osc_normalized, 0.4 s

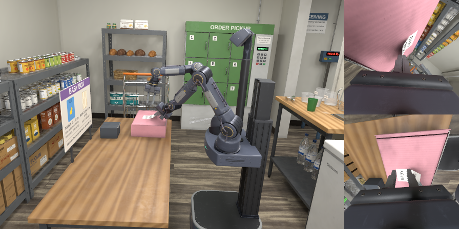R 578 -228 178, 15 14 -98, -99 -2 -16, 29. L 522 -128 116, 57 -64 -51, 67 1 74, 0. Base. Camera 382 1615 666, 2 -95 -30, -100 -3 4

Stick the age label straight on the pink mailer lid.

[0.099, 0.226, -0.184, -0.115, 0.148, -0.030, 1.00, 0.003, 0.002, -0.001, 0.000, 0.000, 0.000, 1.00, 0.000, 0.000, 0.000]
